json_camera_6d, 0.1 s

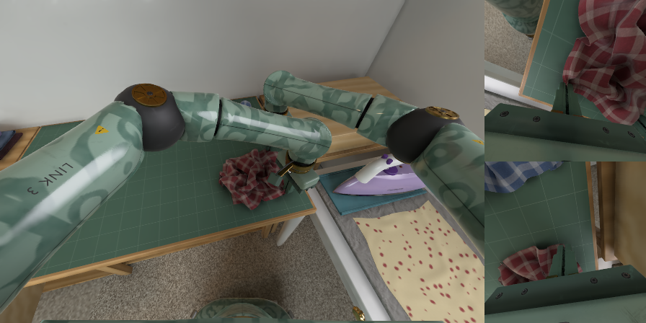R 90 -53 610, 0 61 79, 97 -19 15, 2. L 136 79 534, 0 61 79, -44 -71 55, 2. Base. Head 0 52. Camera 1281, 0 -62 -78
{"right": {"position": [0.090, -0.053, 0.610], "rotation": [-0.247, -0.765, 0.594, 0.969, -0.194, 0.153], "gripper": 0.002}, "left": {"position": [0.136, 0.079, 0.534], "rotation": [-0.899, 0.345, -0.271, -0.439, -0.710, 0.551], "gripper": 0.002}, "base": [0.000, 0.000, 0.000], "head": [0.002, 0.901]}

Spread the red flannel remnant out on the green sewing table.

{"right": {"position": [0.091, -0.053, 0.610], "rotation": [-0.247, -0.765, 0.595, 0.969, -0.194, 0.153], "gripper": 0.003}, "left": {"position": [0.137, 0.084, 0.536], "rotation": [-0.897, 0.348, -0.271, -0.441, -0.702, 0.558], "gripper": 0.000}, "base": [0.000, 0.000, 0.000], "head": [0.002, 0.902]}
